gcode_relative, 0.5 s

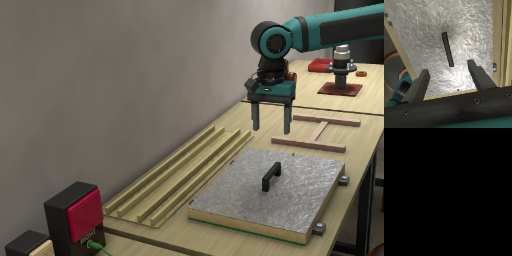R 514 275 188, 0 1 -100, 100 -9 0, 71. Base. Camera 220 1420 646, 38 -85 -36, -92 -39 -6

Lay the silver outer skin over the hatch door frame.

M2
